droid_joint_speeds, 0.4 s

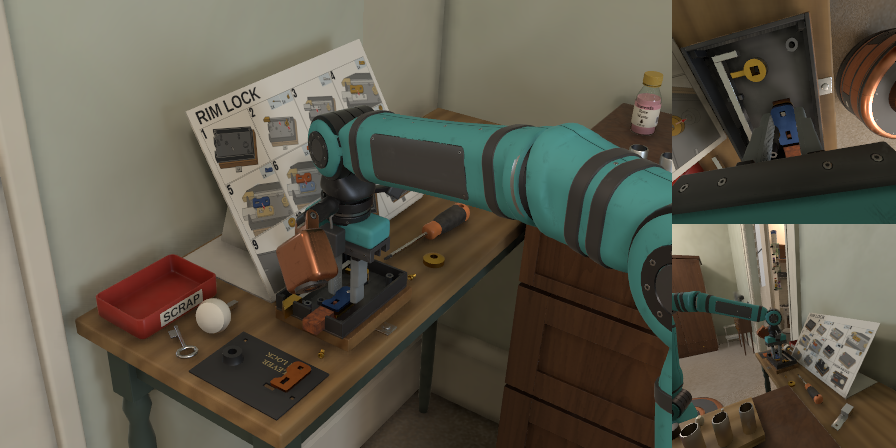R joints -8 6 100 0 74 -112, 700 88 52, -1 0 -100, -87 -50 1, 27. Base. Camera -200 497 725, 79 -35 -50, -40 -92 1

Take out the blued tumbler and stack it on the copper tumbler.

[-0.09, -0.07, -0.03, 0.00, 0.10, 0.09, 1.00, 0.000, 0.000, 0.000]
